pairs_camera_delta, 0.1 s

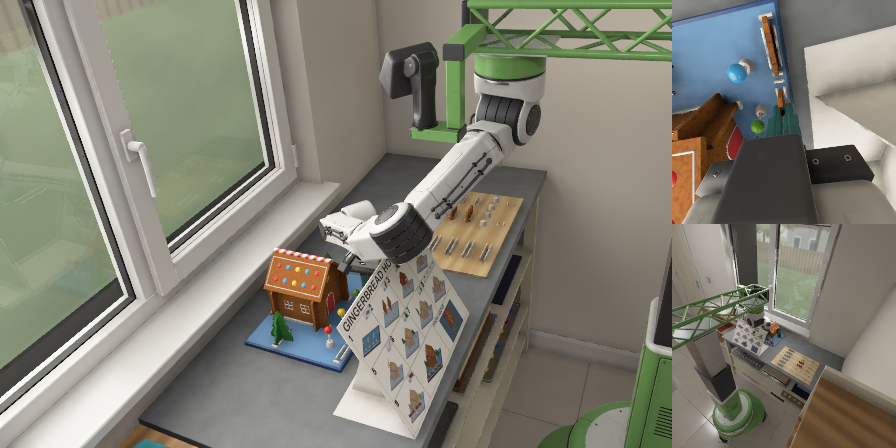R 93 178 1594, 15 86 49, 88 11 -46, 5. Base. Camera 1052, -11 -85 -52

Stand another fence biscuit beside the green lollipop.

position x=+1 y=+11 z=+7 rotation rx=+0.0 ry=-0.1 rz=+0.2 grip=-4 | base forward=+0 left=+0 turn_left=+0.0
